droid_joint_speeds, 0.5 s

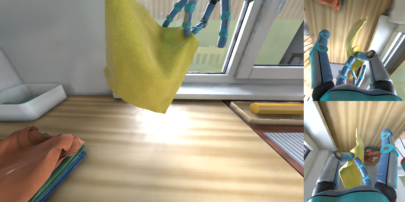R joints 101 53 -81 97 117 -69 -72, 470 -88 285, 0 37 -93, -69 68 27, 3, tips 0 -8 120, 80 0 120, 0 7 120, -79 0 120. L joints 137 35 -115 80 -38 75 107, 464 57 367, 4 0 -100, 59 81 2, 1, tips 0 9 120, 75 0 122, 0 -6 119, -75 0 121. Torso joints 398. Base. Head 0 30. Camera 168 0 274, 87 0 -50, 0 -100 0

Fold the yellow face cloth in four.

[0.00, 0.01, 0.00, 0.00, 0.00, -0.01, -0.01, 0.71, 0.000, -0.034, 0.008, 0.022, 0.000, -0.016, 0.000, 0.041, 0.011, -0.016, 0.000, -0.010, 0.00, 0.00, 0.00, 0.00, 0.00, 0.00, 0.00, 1.00, 0.000, 0.000, 0.000, 0.000, 0.000, 0.000, 0.000, 0.000, 0.000, 0.000, 0.000, 0.000, 0.000, 0.000, 0.000, 0.000, 0.00, 0.00]
